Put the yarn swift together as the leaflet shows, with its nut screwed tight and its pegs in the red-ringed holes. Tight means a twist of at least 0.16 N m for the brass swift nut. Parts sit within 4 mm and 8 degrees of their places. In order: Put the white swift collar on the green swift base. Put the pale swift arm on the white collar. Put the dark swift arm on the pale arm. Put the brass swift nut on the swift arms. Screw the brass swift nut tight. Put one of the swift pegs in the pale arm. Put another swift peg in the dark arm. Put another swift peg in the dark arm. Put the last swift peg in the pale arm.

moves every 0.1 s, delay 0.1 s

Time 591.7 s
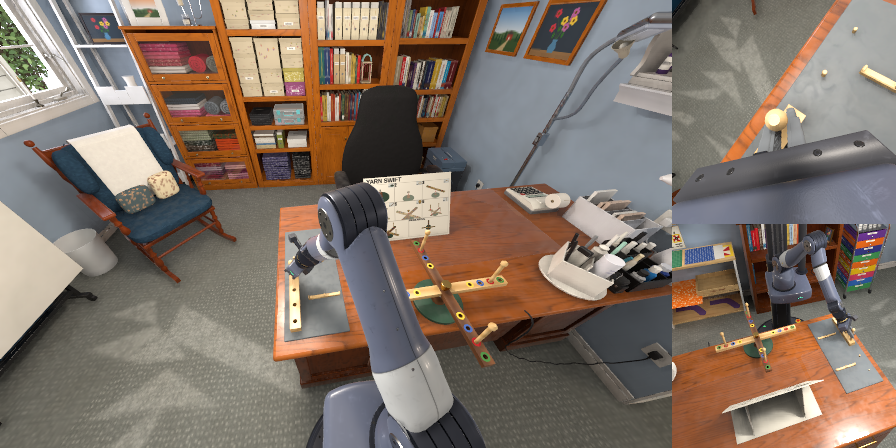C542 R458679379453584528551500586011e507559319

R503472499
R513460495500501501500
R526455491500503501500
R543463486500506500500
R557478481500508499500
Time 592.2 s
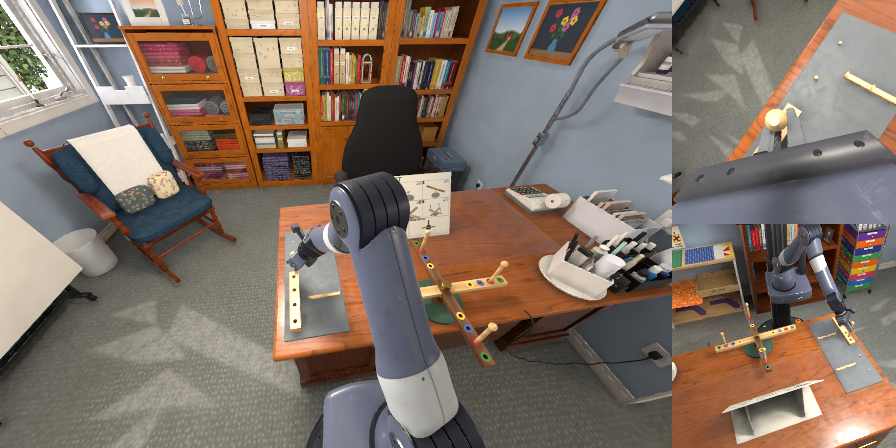C542 R464663377453583529553500585011e513548310

R565487480500510500500
R567492479499512500500
R568494479499513500500
R568495479500514499500
R569495479500515499500
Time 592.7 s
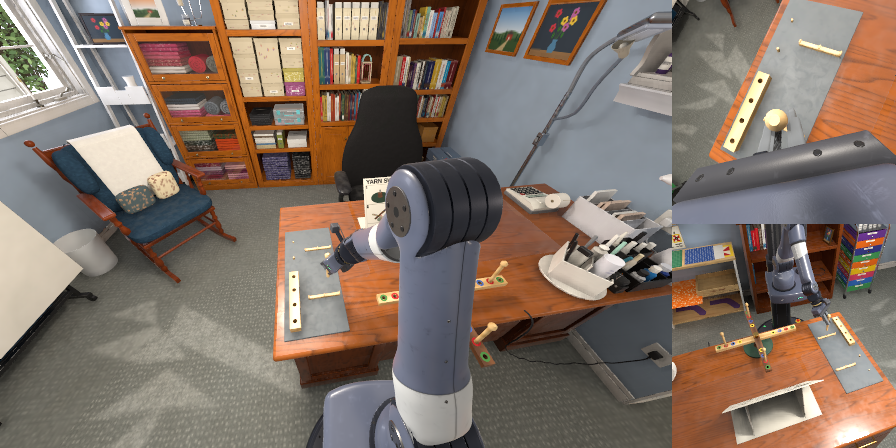C542 R496655366459583537569501573011e530537297

R569496479500516499500
R570498479499518499500
R568501479499519499500
R562504481500518500500
R554506483500516500500
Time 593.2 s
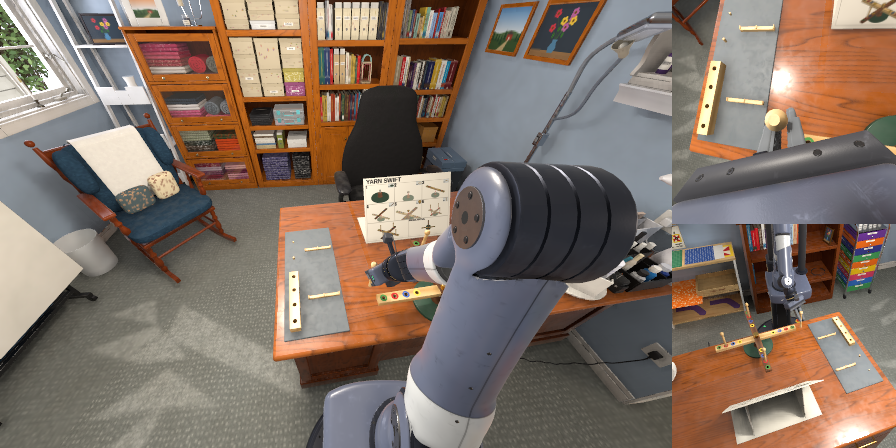C542 R532653355473583548587501548011e542531284

R539508489499512499500
R524508493499508499500
R511505497
hold
hold
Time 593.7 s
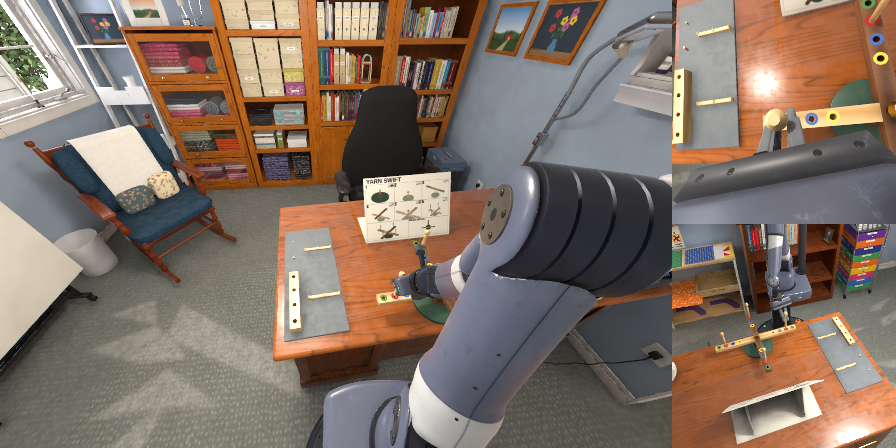C542 R550656350482584552595501531011e547531283

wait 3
R500500500
hold
R500500500
R500500500
hold
R500500500
R500503501
R500506502
R500506501
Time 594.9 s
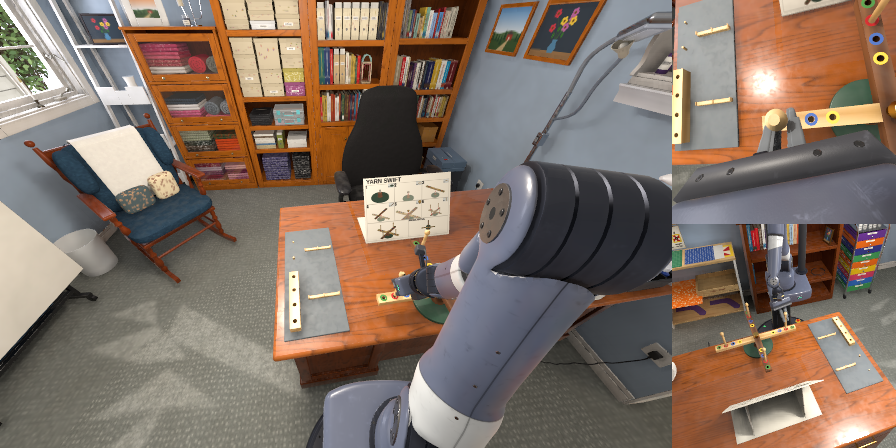C542 R550657350482584552595501531011e547532284

R500505500501500499500
R500506499
R500507499500500500500
R500507500
R501506500
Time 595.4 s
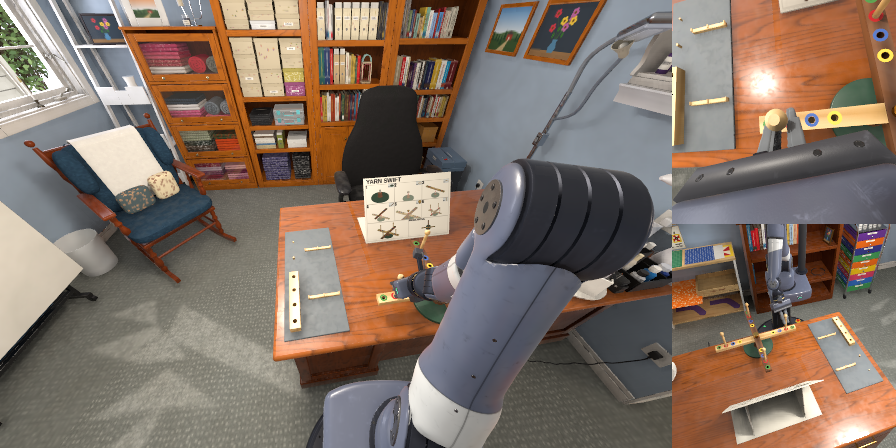C542 R550660350483583552595500531011e549533288

R501504500
hold
R500500499
hold
hold
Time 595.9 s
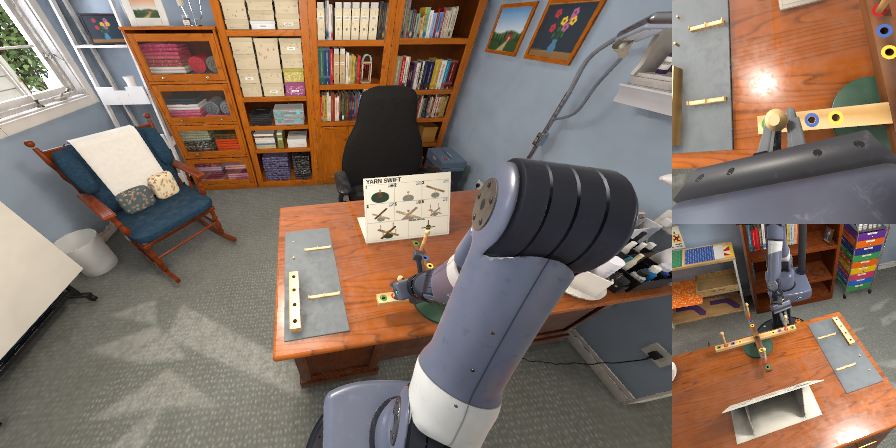C542 R550662350483583552595500531011e549534291

R500500500500500500517
hold
hold
hold
hold
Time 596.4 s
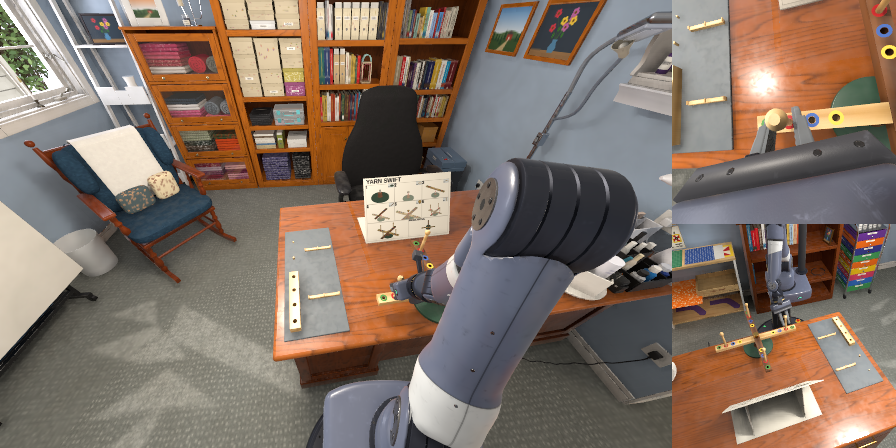C542 R550662350483583552595500531028e549534291

hold
hold
hold
R503497490
R505494480
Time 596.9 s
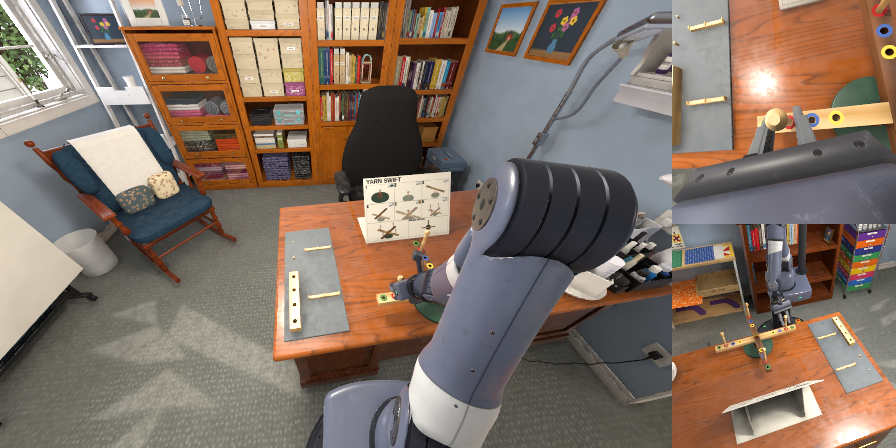C542 R550662350483583552595500531028e549534291

R499488473500498500500
R487483474500495500500
R467480489500490500500
R449480506500484500500
R441480515500482500500
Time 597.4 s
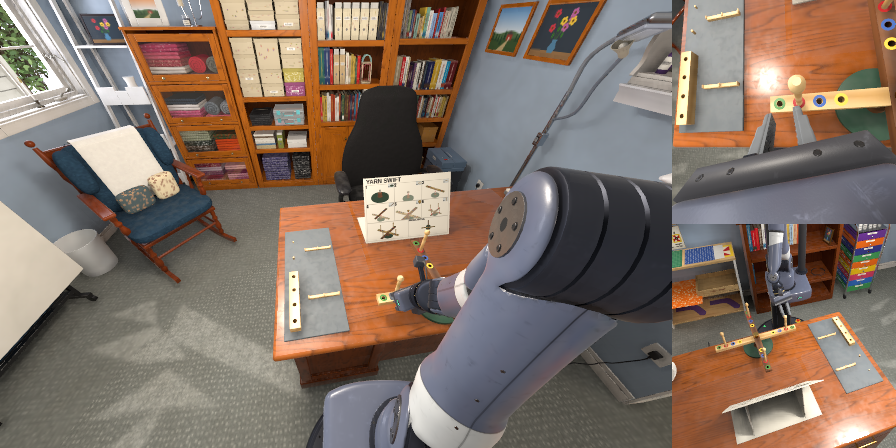C541 R544655340479583551592500539028e544530277

R442480516500483501500
R449482514500485501500
R457485512500488501500
R470490509500492501500
R482493505500495501500
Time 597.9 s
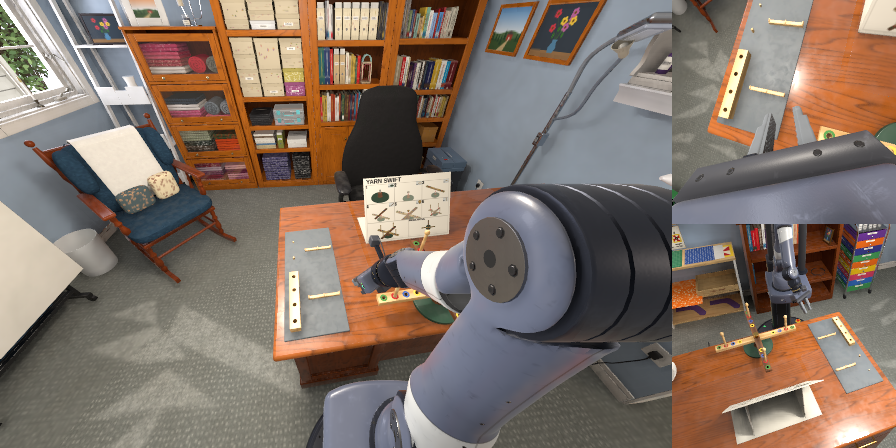C542 R516646347466584543578500563028e538529272

R492496503
hold
hold
hold
hold
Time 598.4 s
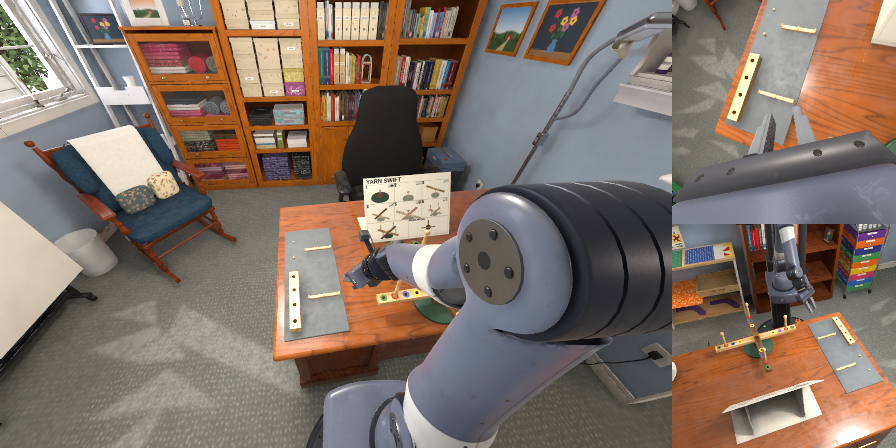C542 R512644349463583541575500566028e537529273

hold
hold
hold
hold
hold
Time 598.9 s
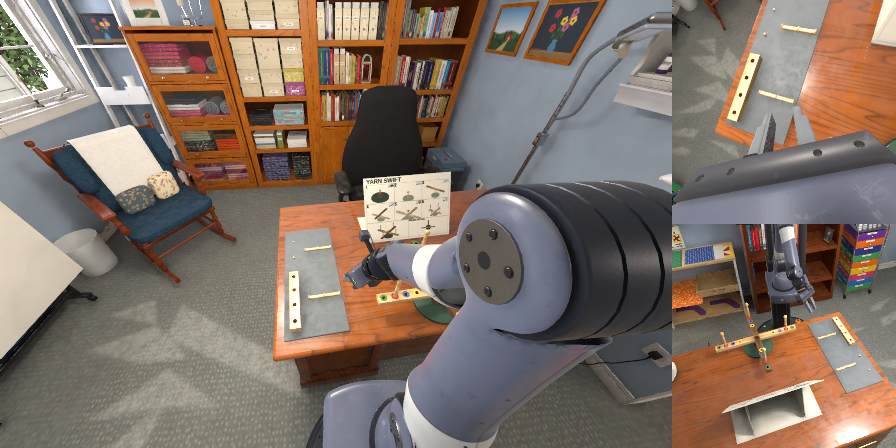C542 R512644349463583541575500566028e537529273

hold
hold
hold
hold
hold
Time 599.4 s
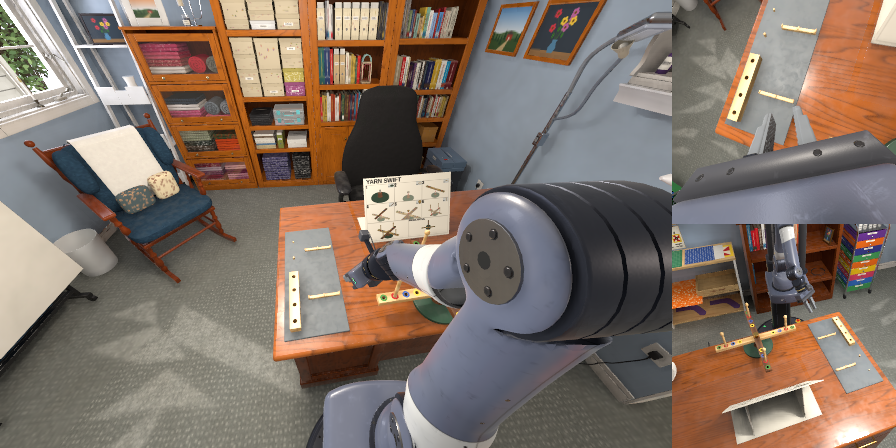C542 R512644349463583541575500566028e537529273

done
